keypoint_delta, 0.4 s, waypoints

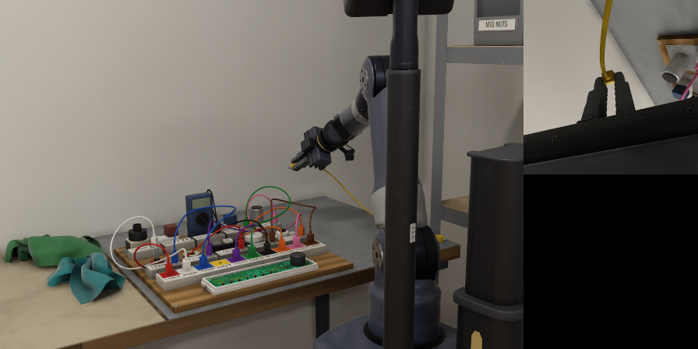R 90 362 1743, -59 57 57, 7 74 -67, 13. Base. Camera 547, -1 22 98, 100 3 0

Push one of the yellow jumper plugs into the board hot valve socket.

R464471428489521468502504494
